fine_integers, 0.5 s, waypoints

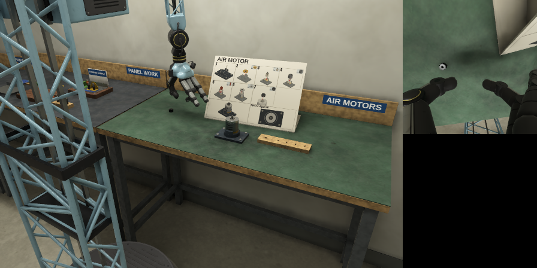R 605 32 94, 0 -1 -100, -18 -98 1, 52, tips 0 -39 161, 30 124 157, 0 37 163, -30 124 157. Camera -506 -778 625, 75 47 -47, 53 -85 -2
60463,3171,9388,31215,-2830,50,5189,0,-3860,16110,3034,12428,15718,0,3659,16350,-3034,12447,15725

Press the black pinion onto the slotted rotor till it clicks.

62385,11566,5493,31228,-2799,98,5193,0,-3819,16117,3034,12425,15737,0,3626,16340,-3034,12379,15819
